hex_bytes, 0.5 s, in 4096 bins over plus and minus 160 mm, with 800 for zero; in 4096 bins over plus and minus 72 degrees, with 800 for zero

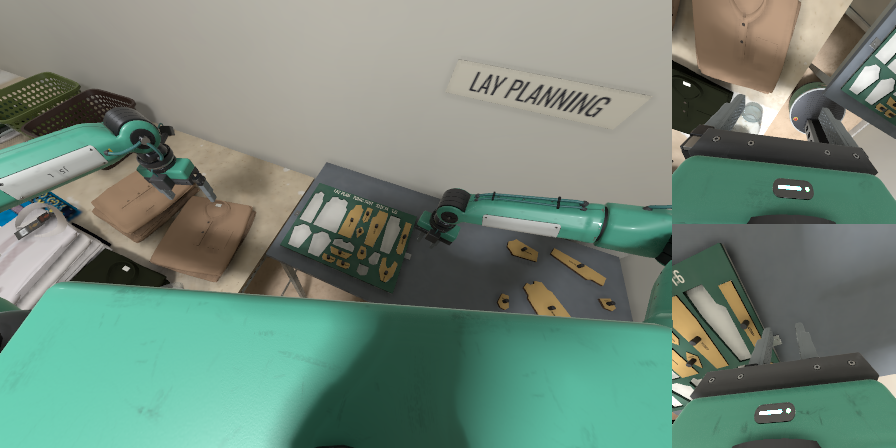R 304 678 339, 0 100 1, 84 0 -54, 34. L -406 497 392, 0 100 0, 100 0 -7, 110. Base. Camera 746, 0 86 52, 100 0 0

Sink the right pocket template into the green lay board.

76DDFE8168058027FFAAB7FF8057FD800800800000800800800
